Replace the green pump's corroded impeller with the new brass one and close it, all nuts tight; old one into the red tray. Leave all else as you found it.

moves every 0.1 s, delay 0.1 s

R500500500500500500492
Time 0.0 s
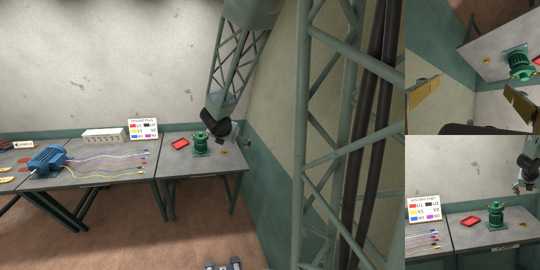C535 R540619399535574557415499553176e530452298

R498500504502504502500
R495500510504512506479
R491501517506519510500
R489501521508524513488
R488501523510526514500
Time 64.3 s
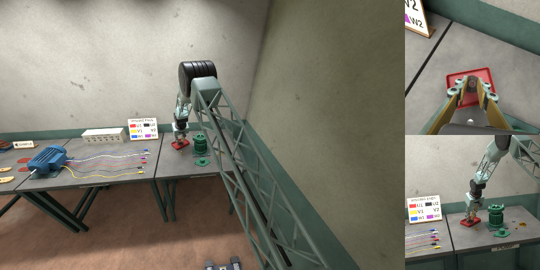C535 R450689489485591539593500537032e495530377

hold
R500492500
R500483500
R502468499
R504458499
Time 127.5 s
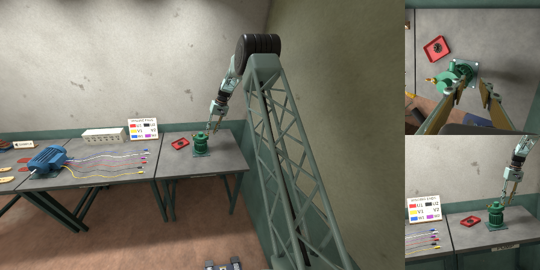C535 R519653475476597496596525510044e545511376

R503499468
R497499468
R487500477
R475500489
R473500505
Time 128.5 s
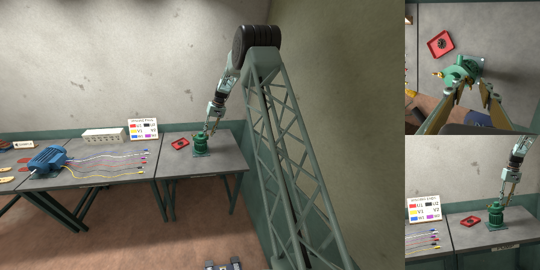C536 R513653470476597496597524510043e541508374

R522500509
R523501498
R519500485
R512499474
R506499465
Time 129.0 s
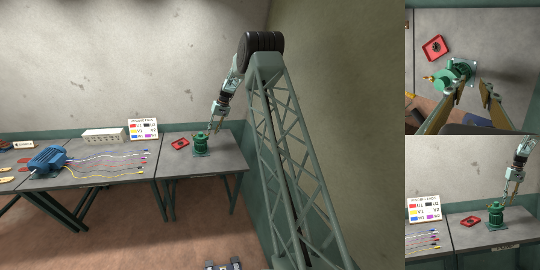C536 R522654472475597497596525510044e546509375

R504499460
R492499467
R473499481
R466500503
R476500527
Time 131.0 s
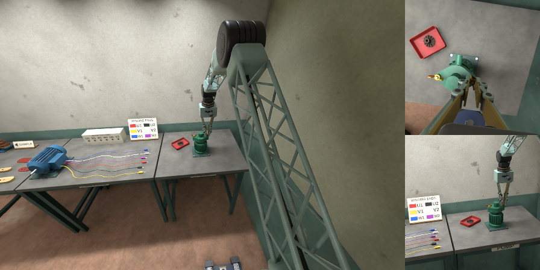C535 R510653467500600500599500510015e528504369

R500500500500515500500
R500500500500529500500
R500500500500535500500
R501500500500536500500
R501500500500536500500
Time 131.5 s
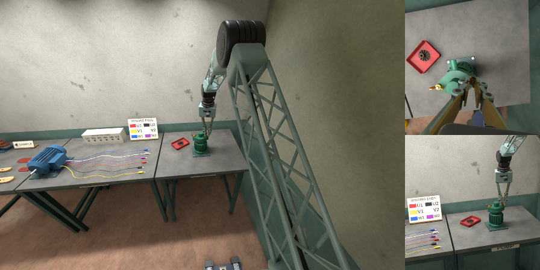C535 R510653467500600500597500474015e528504369

R501500500500537500500
R500500500500536500500
R500500500500536500500
R501500500500536500500
R501500500500536500500
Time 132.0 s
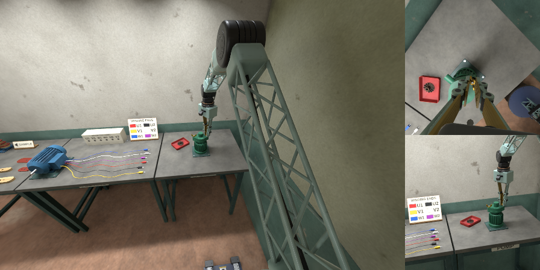C535 R510653467500600500564500423015e527504369

R501500500500536500500
R501500500500537500500
R501500500500537500500
R501500500500537500500
R501500500500538500500
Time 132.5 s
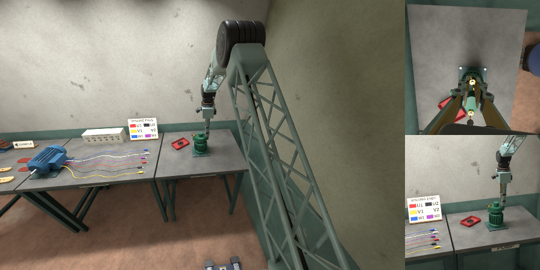C535 R510653467500600500494500400015e527504369

R501500500500536500500
R501500500500524500500
R501500500500511500500
hold
hold
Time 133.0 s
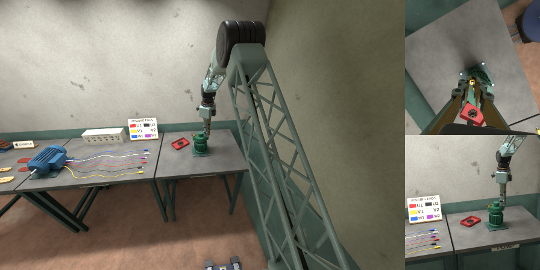C535 R510653467500600500453500412015e527504369

R501500500500504500515
hold
hold
hold
hold
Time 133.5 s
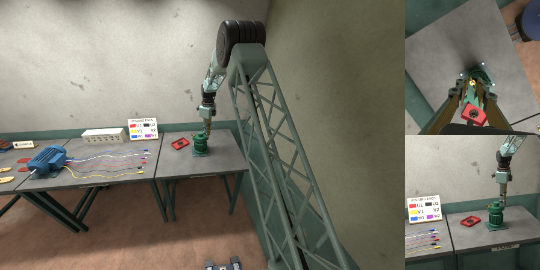C535 R510653467500600500450500413030e527504369

hold
hold
hold
R500493500
R500484500501500500508
R501473497505500501500
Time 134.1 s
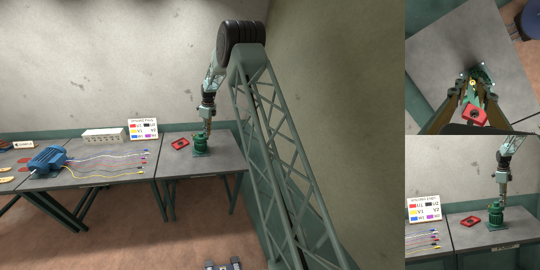C536 R510652467500600500449500414030e528504369

R501468492509500503522
R503467485514500504500
R505471480516500504524
R506476474517500504500
R507480470517500504508
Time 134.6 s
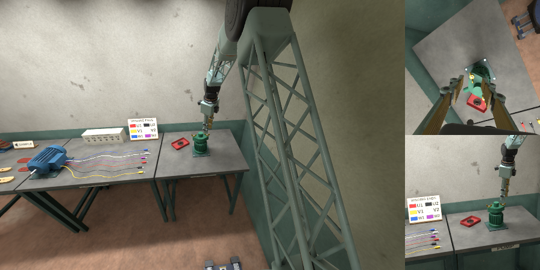C535 R511637462495598520449515415062e531484351

R507485473513500503500
R505490481508500502500
R502497492503500501500
hold
hold
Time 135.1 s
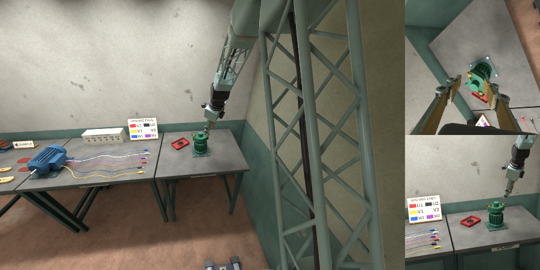C535 R514630450491590542447531421069e535469333

hold
hold
R500500500
hold
hold
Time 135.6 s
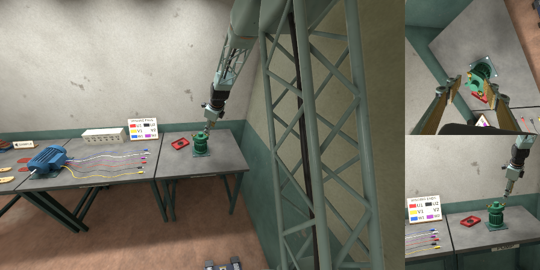C535 R514630450491591541448530420070e535469333

hold
hold
hold
hold
hold
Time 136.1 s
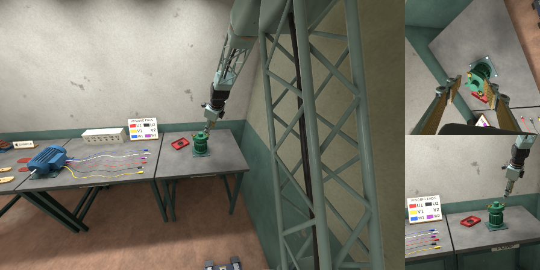C535 R514630450491591540448530420070e535469333

hold
hold
hold
hold
hold
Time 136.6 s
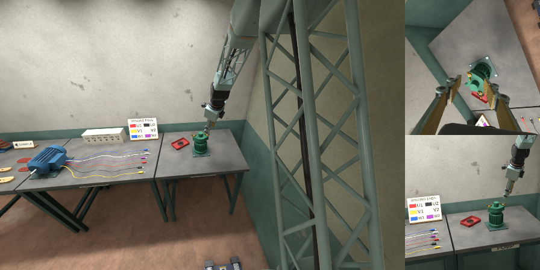C535 R514630450491591540448530420070e535469333

done
